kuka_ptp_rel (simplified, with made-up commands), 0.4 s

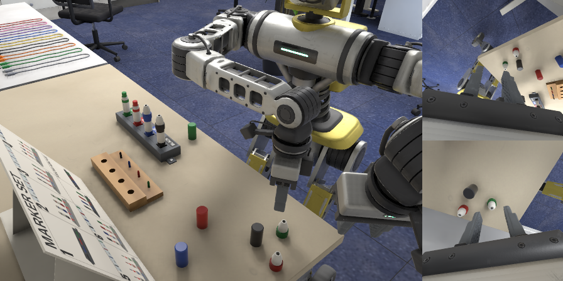R joints 93 -14 -90 72 -87 90 -28, 372 155 104, -1 0 -100, -91 -40 1, 42. L joints 111 51 -104 71 -60 109 58, 453 322 210, -31 -22 -93, 58 -82 0, 35. Torso joints 344. Base. Camera 854 387 601, -62 -54 -57, -66 75 1

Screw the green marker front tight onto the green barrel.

R: PTP_REL {A1 -2.66, A2 -1.78, A3 -2.49, A4 -2.51, A5 -1.79, A6 -2.35, A7 -5.56}
